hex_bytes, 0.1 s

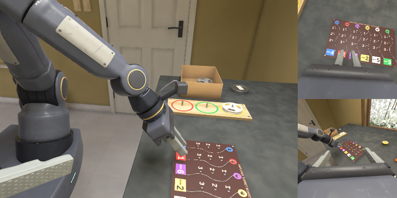R -49 160 95, 64 30 70, 71 13 -70, 110. L 86 344 377, 58 82 -4, -7 0 -100, 22. Camera 407, 0 47 88, 100 0 0

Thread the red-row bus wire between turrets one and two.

8008008008008008000007E78068577F880A7FACC5
